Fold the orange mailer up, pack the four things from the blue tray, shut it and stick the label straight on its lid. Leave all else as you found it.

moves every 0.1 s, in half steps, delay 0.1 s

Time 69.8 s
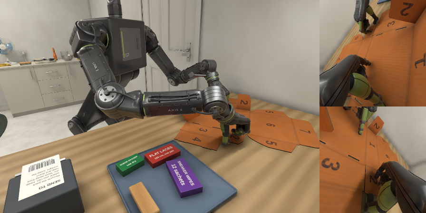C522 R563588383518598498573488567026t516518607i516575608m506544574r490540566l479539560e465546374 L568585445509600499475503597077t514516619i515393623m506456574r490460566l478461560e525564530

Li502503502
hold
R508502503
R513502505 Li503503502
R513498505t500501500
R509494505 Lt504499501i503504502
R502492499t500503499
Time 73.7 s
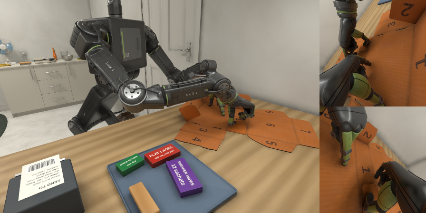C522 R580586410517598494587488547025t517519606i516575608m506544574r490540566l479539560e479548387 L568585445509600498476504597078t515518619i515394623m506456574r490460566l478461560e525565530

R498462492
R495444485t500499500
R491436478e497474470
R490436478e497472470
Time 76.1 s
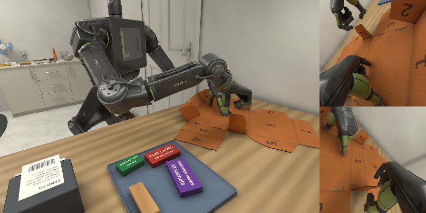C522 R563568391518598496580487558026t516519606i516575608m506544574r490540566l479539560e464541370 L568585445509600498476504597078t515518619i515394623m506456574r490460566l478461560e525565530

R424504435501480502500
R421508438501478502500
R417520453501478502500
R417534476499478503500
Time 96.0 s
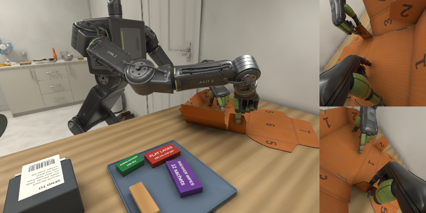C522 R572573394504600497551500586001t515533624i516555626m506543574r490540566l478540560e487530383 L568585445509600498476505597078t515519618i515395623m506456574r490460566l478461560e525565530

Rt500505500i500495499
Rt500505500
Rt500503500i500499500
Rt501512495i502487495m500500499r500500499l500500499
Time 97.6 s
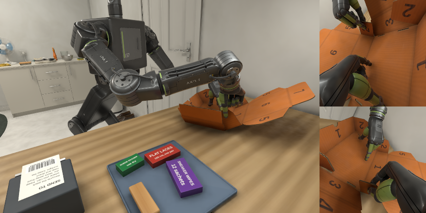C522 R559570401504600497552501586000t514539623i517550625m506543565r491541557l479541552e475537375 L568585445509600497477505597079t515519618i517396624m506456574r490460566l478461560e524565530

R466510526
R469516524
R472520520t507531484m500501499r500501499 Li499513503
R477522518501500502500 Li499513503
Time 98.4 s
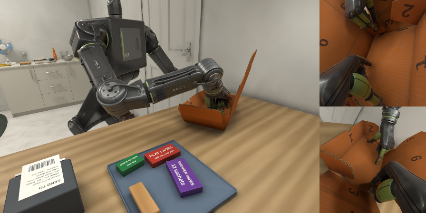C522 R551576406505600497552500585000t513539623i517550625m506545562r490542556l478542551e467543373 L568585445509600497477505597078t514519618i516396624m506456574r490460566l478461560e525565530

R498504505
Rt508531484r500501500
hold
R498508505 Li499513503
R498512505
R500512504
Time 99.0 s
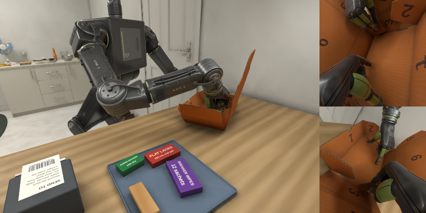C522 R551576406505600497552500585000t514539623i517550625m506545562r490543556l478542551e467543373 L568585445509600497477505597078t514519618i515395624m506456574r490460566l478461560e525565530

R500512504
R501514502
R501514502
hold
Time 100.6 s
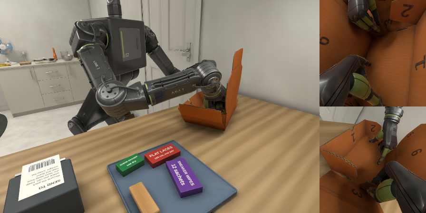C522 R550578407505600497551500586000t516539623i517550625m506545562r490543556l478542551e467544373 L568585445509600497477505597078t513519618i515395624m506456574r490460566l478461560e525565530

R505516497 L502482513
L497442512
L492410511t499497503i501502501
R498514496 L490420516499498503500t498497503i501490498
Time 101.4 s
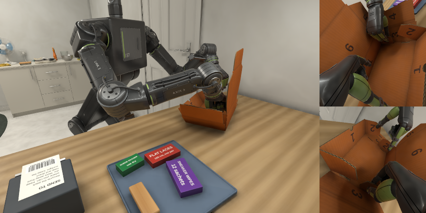C522 R551579407505600498551500586000t516539623i517550625m506545562r490543556l478542551e467544373 L566566452498600492470507595072t516512623i515395624m506456574r490460566l478461560e529561532

L502490519476486523500
L502492519476486523500
L503494521475486526500
L502496521476486525500
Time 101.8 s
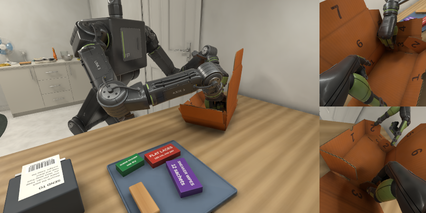C522 R551579407505600497551500586000t516539623i517550625m506545562r490543556l478542551e467544373 L566564455481594472458518589072t516512623i515394624m506456574r490460566l478461560e524565536

L502496521476484523500
L501496524476484523500e461522508
L501498524476486525500
L501498524476486523500
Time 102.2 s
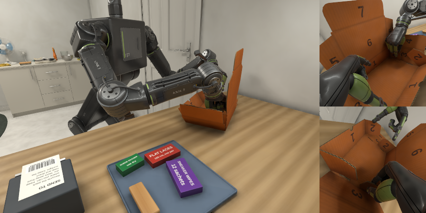C522 R551579407505600497551500586000t516539623i517550625m506545562r490543556l478542551e467544373 L566563460470583453444525579072t516512623i515394624m506456574r490460566l478461560e516569538

L502498523476486523500
L500498522476486523500
L500498522476486525500
L500498522476486525500
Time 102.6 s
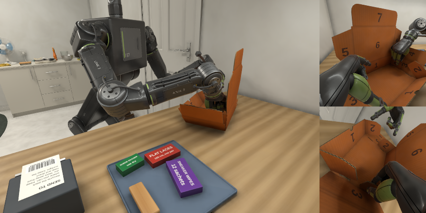C522 R551579407505600497551500586000t516539623i517550625m506545562r490543556l478542551e467544373 L565562464462566435431527567072t516512623i515394624m506456574r490460566l478461560e508573540

L500498522474486524500
L500500522476486523500
L500500522476486525500
L500500522476486525500
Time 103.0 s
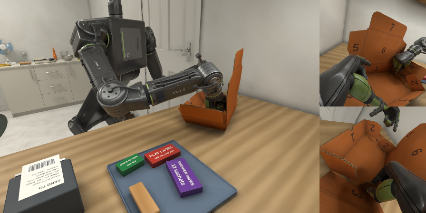C522 R551579407505600497551500586000t516539623i517550625m506545562r490543556l478542551e467544373 L565561469460544420420525554072t516512623i515394624m506456574r490460566l478461560e499576539

L499500521476486523500e463508511
L500500518476486523500e463506520
L499502516476486523500e464504522
L500506509477486522500e466504512
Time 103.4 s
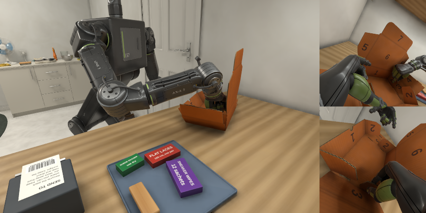C522 R551579407505600497551500586000t516539623i517550625m506545562r490543556l478542551e467544373 L565560473463521409410519540072t516512623i515394624m506456574r490460566l478461560e491578543

L502512504482488518500e474502506
L503520488489494510500e488500503
Rt505530485 L506528475e502500495
R498516496 L506518481
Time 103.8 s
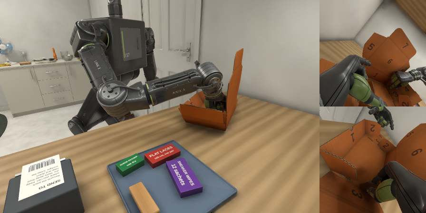C522 R551579407505600497551500586000t516539623i517550625m506545562r490543556l478542551e467544374 L566564471467510406407514534072t516512623i515394624m506456574r490460566l478461560e488578543

hold
L499500498
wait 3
L502500499
hold
L501500497
L501500497
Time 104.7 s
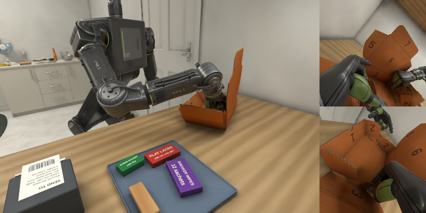C522 R551579407505600497551500586000t516539623i517550625m506545562r490543556l478542551e467544374 L567565470467510406407515534072t516512623i515394624m506456574r490460566l478461560e488578542

hold
hold
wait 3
L505510491501500502500
L510518484
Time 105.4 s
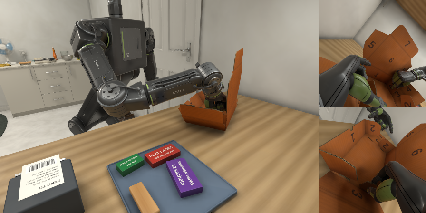C522 R551579407505600497551500586000t516539623i517550625m506545562r490543556l478542551e467544374 L567566469467510406407514534072t516512623i515394624m506456574r490460566l478461560e489578542

L517510481501502502500
L524500480500504500500
L525500479501506502500t498499500
L526502476502510504500
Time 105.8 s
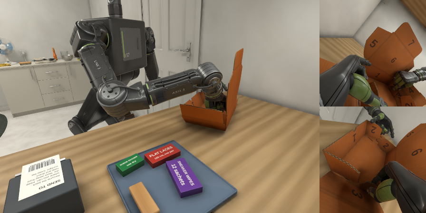C522 R551579407505600497551500586000t516539623i517550625m506545562r490543556l478542551e467544374 L572567465464510407408513537073t517513623i515394624m506456574r490460566l478461560e495577539

L525506474505514506500t497499500
L524510473507516510500
L519512475506516513500t497499500
L515512481505512511500t497498500
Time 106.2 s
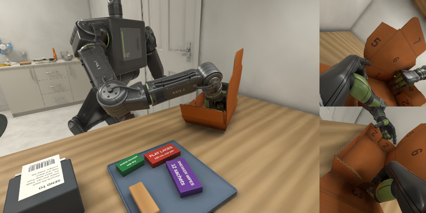C522 R551579407505600497551500586000t516539623i517550625m506545562r490543556l478542551e467544374 L576569460452510413412505548073t516513623i515394624m506456574r490460566l478461560e506574536

L508508489505506506500t497498500
Lt496498500
hold
L500500500499500498500
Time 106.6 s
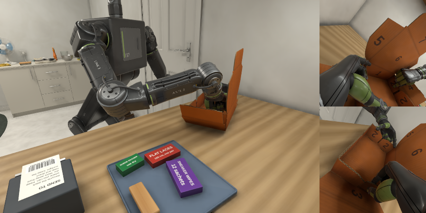C522 R551579407505600497552500586000t516539623i517550625m506545562r490543556l478542551e467544373 L577570459450511414414501551072t516512623i515394624m506456574r490460566l478461560e509573536

Lt497498500
hold
Lt497496500
Lt496497500
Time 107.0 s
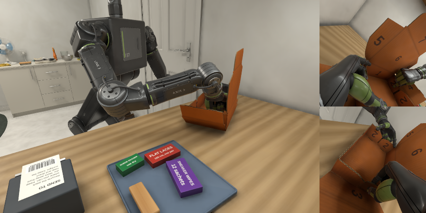C522 R551579407505600497552500586000t516539623i517550625m506545562r490543556l478542551e467544374 L577570459450511414414501551070t516510623i515394624m506456574r490460566l478461560e509573536

L499504498t496497500
L499510498t496497501
L500514500
L498518501
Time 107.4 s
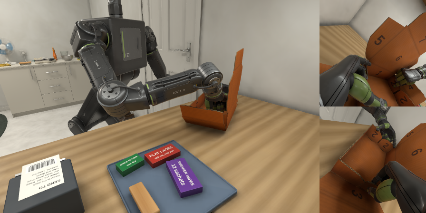C522 R551579407505600497552500586000t515539623i517550625m506545562r490543556l478542551e467544374 L577571459450510414414501551068t519508623i517394624m506456574r490460566l478461560e509573535

L497520499
L499520498t491498500i497500500
L499518498t488499499
Lt486499499i496500500
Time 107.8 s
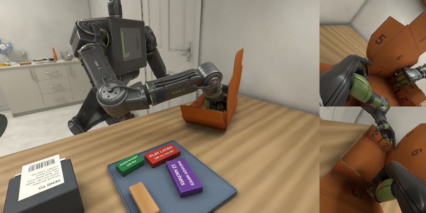C522 R551579407505600497552499586000t515539623i517550625m506545562r490543556l478542551e467544374 L577572459450510414414502551068t522508624i519394624m506456574r490460566l478461560e509573535

Lt485498499
R497518499 Li495501500
L497518499t484498499
L497522499i494501500
L497524499
L497524499
L497526499t485498499i493501499
hold
Lt485499499i492501499
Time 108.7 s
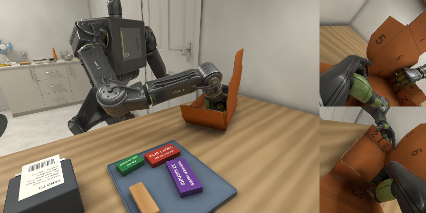C522 R551579407506600497552499586000t515539623i517550625m506545562r490543556l478542551e467544374 L577572459450510414414503551067t523508623i519395624m506456574r490460566l478461560e509573535

Lt487499500
Lt487500499i491500498
L499526498t486499499i491501499
Li491502499
Lt487500499i490503500
Li490504500
Lt486500499i490506500
Lt485499499i489507500
Li489507500
Lt484499500i489507500
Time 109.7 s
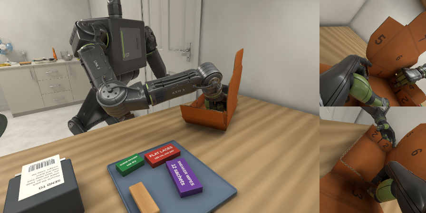C522 R551579407506600497552499586000t515539623i517550625m506545562r490543556l478542551e467544374 L578571458450511414414504551065t522508623i516400625m506456574r490460566l478461560e510573535

Li490508501
L496530500t484498500i490508501
Li491509500
Li491510500
Lt484497499i491508500
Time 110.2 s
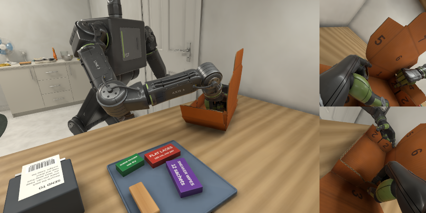C522 R551579407506600497552499586000t515539623i517550625m506545562r490543556l478542551e467544374 L578571458450510414414504550065t521509623i515402626m506456574r490460566l478461560e510573535

hold
R502496499501500502500t504520492i504477489
R499482498499500503500t501505499i501494498 L496530500i492507500
R497468499t500499500i500501500 Lt486498499
R496450502501498502500t500497500i499504500
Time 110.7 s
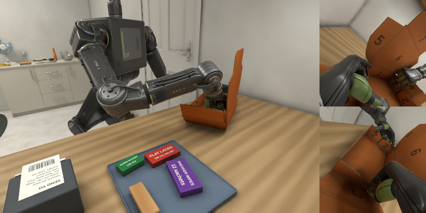C522 R550576406505600497552500586000t515538624i517551625m506545562r490543556l478542551e467543373 L578571458450510414414504550065t520509623i515402626m506456574r490460566l478461560e509573535

R497438504t501494499i499508499m500500501r500499501l500500501
R498434501t500480500i498522499m500500502r500498503l500499504 L492528497t487498500
R496438502t500474500i499527500m500498507r500499503l501497504
R495438498t500481500i499522500m500498508r500498506l500499504 L495528503t487499499
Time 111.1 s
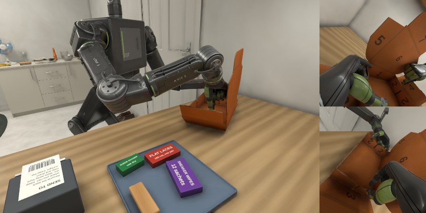C522 R549563407504600497551500586015t515526624i515565625m506545564r490542558l478541553e469538371 L578571458450511414414504550064t521508623i515403626m506456574r490460566l478461560e509573535

R489444492502502499500t500491500i500511500m500499508r500500504
R480458481506502495500m500500505r500500504l500500502
R473474473508504489500m500500503r500500502 Li492505500
R467486465511506486500r500500502l500500502
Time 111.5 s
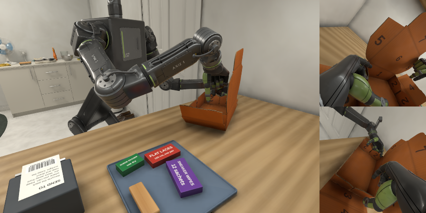C522 R546552404507600500552496585036t515512624i515581625m506543573r490541563l478540556e465536367 L578571458450510414414504550063t521508623i515403626m506456574r490460566l478461560e509573535

R464494458513506485500r500500502l500500502
R462500454515504486500r500500502
R460504455515504486500 Li493505499
R460506455515506484500r500499501l501500501
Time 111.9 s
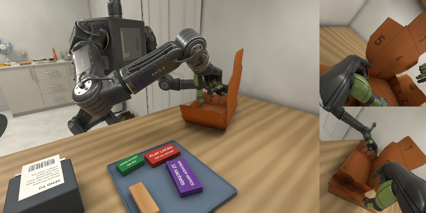C522 R538551395519598510554481582036t515512624i515581625m506543574r490541565l478540558e449539362 L578571458450511414414504550064t521508623i515402626m506456574r490460566l478461560e509573535

R460506455513506485500 Li493504499
R466510457510504488500
R470516461507504492500l500499501
R476524465505502496500e458498496 Lt486499499i493504500
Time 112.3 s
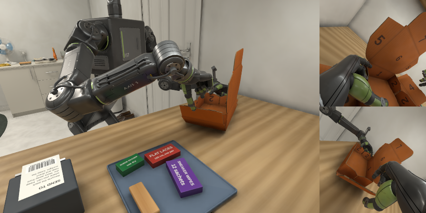C522 R529553386530594518555468577036t515512624i515581625m506543574r490540566l479540559e434542361 L578571458450511414414504550063t521507623i515403625m506456574r490460566l478461560e509573535

R480528468 Li493505500
R486524476
R492518484 Li493506500
Li493507500
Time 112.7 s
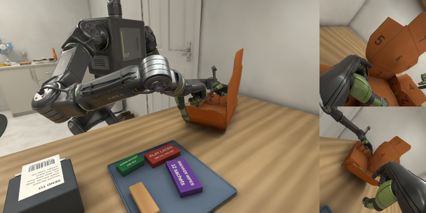C522 R525558379531593520554465576036t515512624i515581625m506543574r490540566l478539560e429541361 L578571458450511414414504551063t521507623i515403625m506456574r490460566l478461560e509573535

hold
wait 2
Li494506500
hold
R505500502
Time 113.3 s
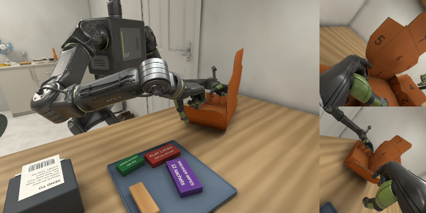C522 R525559379531593520554466577036t515512624i515581625m506543574r490540566l478539560e429541361 L578571458450511414414504550062t521507623i515404626m506456574r490460566l478461560e509573535

hold
hold
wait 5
R504530503
R509554509
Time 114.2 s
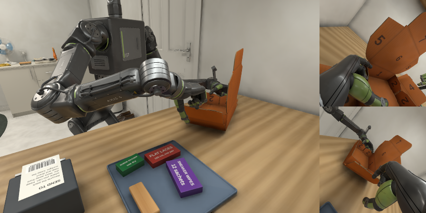C522 R525559379531593520554466577036t515512624i515581625m506543574r490540566l478539560e429542361 L578571458450511414414504550062t521507623i515404626m506456574r490460566l478461560e509573535

R526532536
R542492564
R546474573
R541476567
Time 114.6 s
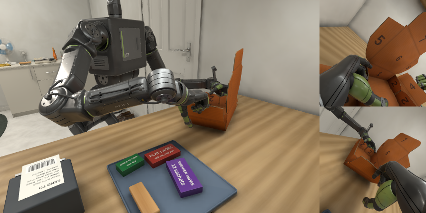C522 R531564389531593520554466577036t515512624i515581625m506543574r490540566l478539560e436546364 L578571458450511414414504550062t521507623i515405626m506456574r490460566l478461560e509573535

R539484561501500502500
R539490563
R538498560
R533506555i500502501 Li494505500
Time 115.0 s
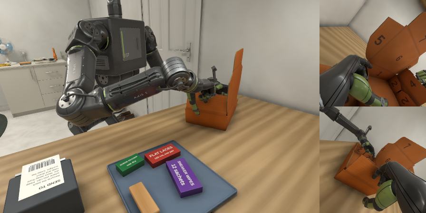C522 R539561402530593520555466577035t515512624i515580625m506543574r490540566l478539560e445548367 L578571458450511414414504550062t521507623i515405626m506456574r490460566l478461560e509573535

R529514546
R525520541i499506501
R519530531i499507500
R515536522i500507500
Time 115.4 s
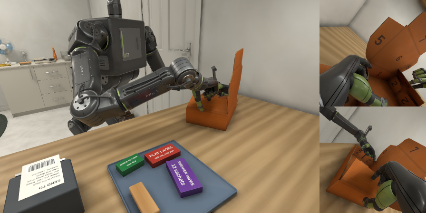C522 R544564411530593520555466577035t515512624i515579626m506543574r490540566l478539560e450551371 L578571458450511414414504550062t521507623i515405626m506456574r490460566l478461560e509573535

R511536513i500505500
R506534508498500501500t500501500i500502500
R508526503494500505500t500508500i501492500r500500499l500500499
R512516497488500508500t501517498i502482498m500500497r500500497l501500497
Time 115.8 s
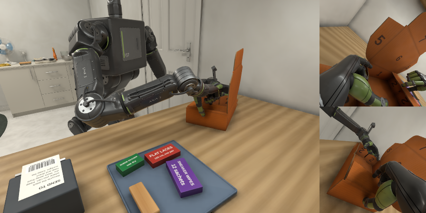C522 R546571414530593519555467577037t515512624i514585626m506543574r490540566l478539560e451553373 L578571458450511414414504550062t521507623i516405626m506456574r490460566l478461560e509573535

R509510496486500509500t502527495i503472495
R506508499487500511500t501523496i502479496m500500497r500500497l501501497
R505508502487500511500t500523495i501485497m500500497r500500497l501500497
R504508505486500509500t500524494m500500497r500500497 Li495504500
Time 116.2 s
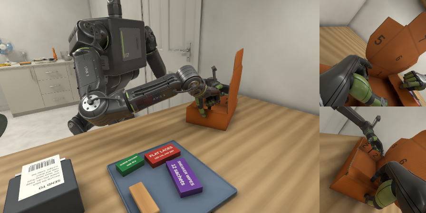C522 R546573412523597510557479580017t517522624i516565623m506543571r490540563l479539557e454550372 L577571458450511414414504550061t521507623i515405626m506456574r490460566l478461560e509573535

R504508505488500508500i501489498m500500497r500500497l500500498
R505508506489500510500t500522494i501489497m500500497r500500497l500501498
R505510506489500510500t500517496i501491498m500500497
R505510506488498508500t501518495m500500497r500501498l500501498
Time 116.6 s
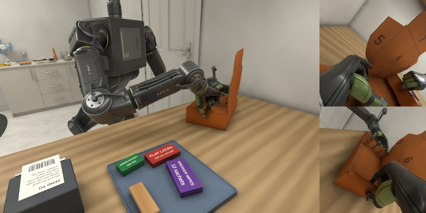C522 R546574411517599500558490581010t516528623i516562623m506543567r491540559l479540554e458548372 L577571458450511414414503550061t521507623i516405626m506456574r490460566l478461560e509573535

R505512506488498508500i501494498 Li494504500
R504512505491500509500t502520494i502491497m500501498r499501498
R504510503t502524492i502488496r499501499l500501499
R502510504t503527490i502484494r499501499
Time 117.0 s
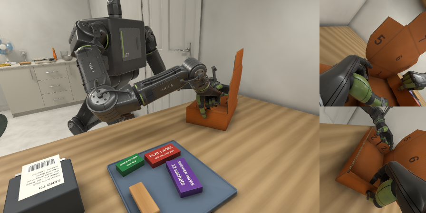C522 R546575410511599492559500581006t516531622i517559623m507544564r490541557l479540552e460547372 L577571458450511414414503550062t521507623i516405626m506456574r490460566l478461560e509573535

R496512502t503529489i502482493m500501499r500502499l500501499
R496512500t503529488i503481492
R496512502t504528488i504479491 Li493505500
Rt504528488i504477490
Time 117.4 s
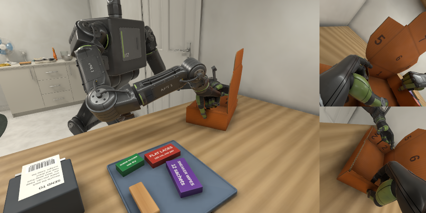C522 R545576410512599492558500581004t515534622i516560623m507545563r490543556l478542551e459547371 L578571458450511414414503550062t521507623i516405626m506456574r490460566l478461560e509573535

R499508503t505527488 Lt485499499
R500506504
R498504505499498503500i501476489
R496500506
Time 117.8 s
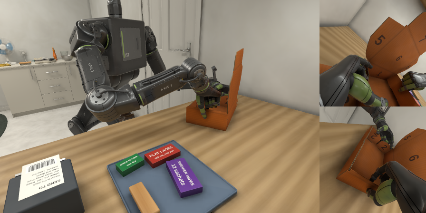C522 R545575410512599492559500581003t516535622i521560624m507545563r490543556l478542551e459547371 L578571458450511414414503550062t521508623i516405626m506456574r490460566l478461560e509573535

R498500505
hold
hold
hold
Rt507527488
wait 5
Li492504500
hold
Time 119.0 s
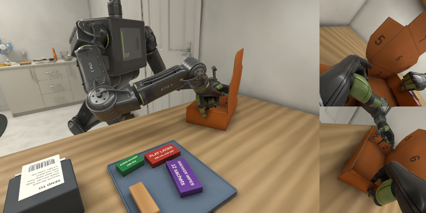C522 R544575410511599492558500582003t514535622i516561623m507545563r490543556l478542551e459547371 L578571458450511414414503550062t520508623i516405626m506456574r490460566l478461560e509573535

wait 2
Li493504499
hold
Li492503499
hold
Rt508524490i504480492r500501499 L496528500
R502504504t507517494i502487496 L489524492
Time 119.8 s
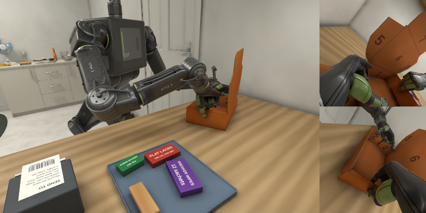C522 R544575410511599492558500582003t515535622i516561623m507545563r490543556l478542551e459547371 L578571458450511414414504551063t520508623i515404626m506456574r490460566l478461560e509573535

R500508504t506512496i501491497 L485522483
R497510504t506509498i500495499 L483516479t486499499
R499510503t506507498i500498499 L484508481i494503500
R499510503t505505499i500499500 L491492491
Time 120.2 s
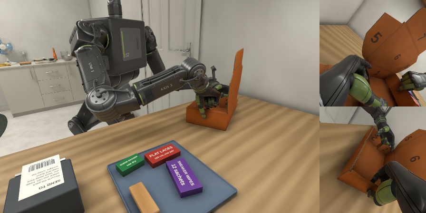C522 R545576410511599492558500582005t516533623i516561624m507545563r490543556l478542551e459547371 L575571454450511414414502551063t517508623i511406626m506456574r490460566l478461560e508574534

R499510503t503504499i500500501 L498478501t490498500
R499516503t502503499 L499478503i499497499
R496520502t501503499i500499500 Lt501501500i502491498
R496520502t500503499m500500501r500499501 Lt507504501i503490498
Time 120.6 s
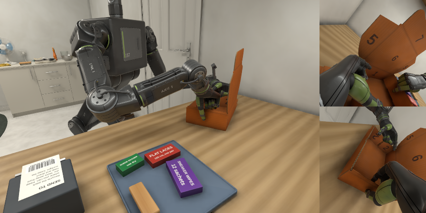C522 R545577410511599492558500582009t518531623i515564625m507545561r490543556l478542551e459548372 L575568454450511414414501551063t507507623i511402625m506456574r490460566l478461560e508574535

R496526500500500500500i500499499m500499503l500500501 Lt507505500i504492498
R496530500t500503500 Lt506504500
R493532499t498503500i501498500m500499505r500500501
Rm500499506l501499501
